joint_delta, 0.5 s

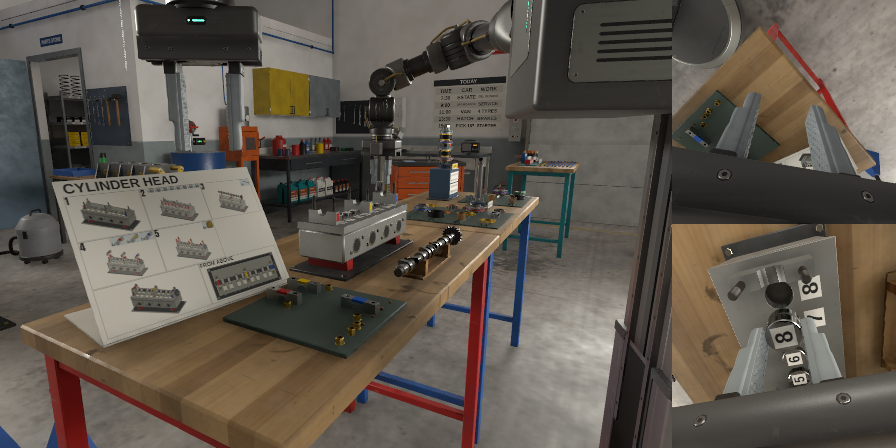R joints 103 71 -126 78 -68 9 23, 439 -636 195, 0 0 -100, -97 26 0, 31. L joints 121 40 -120 124 -69 14 -79, 448 279 335, 0 0 -100, 94 35 0, 42. Torso joints 930. Base. Camera 197 679 343, 27 -94 -21, -96 -28 0

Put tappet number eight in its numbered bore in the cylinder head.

R411493545452540498472469 L499500500500500499500500 B500500500
